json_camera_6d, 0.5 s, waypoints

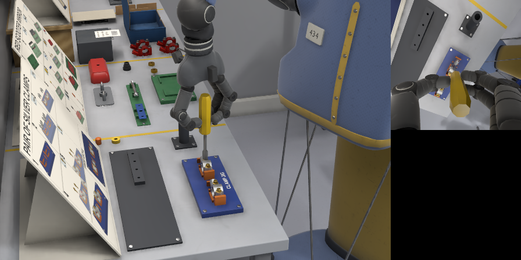R 20 -15 1412, 7 85 52, 78 -37 50, 17, tips 0 -21 158, 15 18 159, -15 19 160. Base. Camera 813, -2 -87 -49
{"arm": {"position": [0.020, -0.015, 1.412], "rotation": [-0.618, -0.372, 0.692, 0.783, -0.372, 0.499], "gripper": 0.017, "thumb": [0.000, -0.021, 0.158], "index": [0.015, 0.018, 0.159], "middle": [-0.015, 0.019, 0.160]}, "base": [0.000, 0.000, 0.000]}

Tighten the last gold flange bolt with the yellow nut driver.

{"arm": {"position": [0.020, -0.014, 1.414], "rotation": [0.282, -0.473, 0.834, 0.955, 0.060, -0.289], "gripper": 0.003, "thumb": [0.000, -0.003, 0.148], "index": [0.015, 0.003, 0.151], "middle": [-0.015, 0.003, 0.152]}, "base": [0.000, 0.000, 0.000]}
